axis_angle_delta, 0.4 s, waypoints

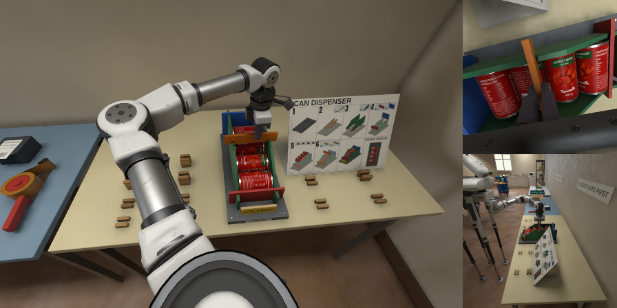R 744 -143 188, -1 -1 -100, -100 -1 1, 8. Base. Head -5 48. Camera 248 -7 650, 67 -6 -74, -9 -100 0

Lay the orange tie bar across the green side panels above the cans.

position: 0.0 0.0 -2.4; rotation: -0.56 -0.83 0.05 0.1; gripper: 0.0
head: -0.1 0.0
